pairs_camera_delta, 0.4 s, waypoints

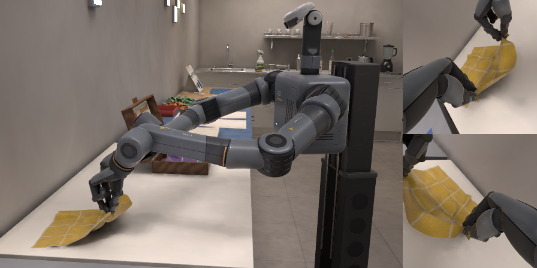R -272 168 1454, -2 98 21, -98 2 -20, 0, tips 15 39 124, 24 50 125, 6 50 125, -14 43 56. L -253 201 1280, -1 97 23, 87 12 -48, 0, tips 16 -38 124, 24 -50 125, 6 -46 122, -14 -43 56. Base. Camera 1415, 1 -98 -21

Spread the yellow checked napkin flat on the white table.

R: position x=+11 y=-5 z=+3 rotation rx=+0.0 ry=+1.0 rz=+0.2 thumb thumb_x=+5 thumb_y=+27 thumb_z=-12 index index_x=-1 index_y=-15 index_z=-6 middle middle_x=+0 middle_y=-12 middle_z=-7 ring ring_x=+0 ring_y=+0 ring_z=+1 | L: position x=+9 y=-4 z=-5 rotation rx=+0.0 ry=-1.0 rz=-0.2 thumb thumb_x=+4 thumb_y=-29 thumb_z=-13 index index_x=-1 index_y=+16 index_z=-7 middle middle_x=+0 middle_y=+7 middle_z=-4 ring ring_x=+0 ring_y=+0 ring_z=+0 | base forward=+0 left=+0 turn_left=+0.0
